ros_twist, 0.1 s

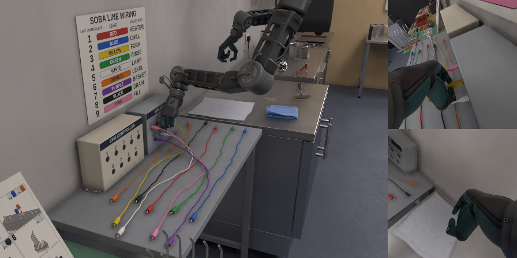R 332 -257 263, -21 1 -98, 98 0 -21, 4, tips 17 33 106, 18 61 108, 6 43 74, -10 40 66. L 514 265 94, 18 -17 -97, -2 -98 17, 0, tips 16 -42 104, 20 -52 107, 6 -45 63, -10 -43 56. Base. Camera 83 1600 672, 21 -90 -39, -97 -23 0

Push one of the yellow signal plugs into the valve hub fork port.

right_twist: {linear: {x: 0.000, y: 0.000, z: 0.000}, angular: {x: 0.00, y: 0.00, z: 0.00}}
right_gripper: {position: 0.005}
right_thumb: {thumb_x: 0.000, thumb_y: 0.000, thumb_z: 0.000}
right_index: {index_x: 0.000, index_y: 0.000, index_z: 0.000}
right_middle: {middle_x: 0.000, middle_y: 0.000, middle_z: 0.000}
right_ring: {ring_x: 0.000, ring_y: 0.000, ring_z: 0.000}
left_twist: {linear: {x: -0.010, y: 0.004, z: -0.008}, angular: {x: 0.00, y: 0.00, z: 0.00}}
left_gripper: {position: 0.000}
left_thumb: {thumb_x: 0.000, thumb_y: 0.000, thumb_z: 0.000}
left_index: {index_x: 0.000, index_y: 0.000, index_z: 0.000}
left_middle: {middle_x: 0.000, middle_y: 0.000, middle_z: 0.000}
left_ring: {ring_x: 0.000, ring_y: 0.000, ring_z: 0.000}
cmd_vel: {linear: {x: 0.000, y: 0.000}, angular: {z: 0.00}}
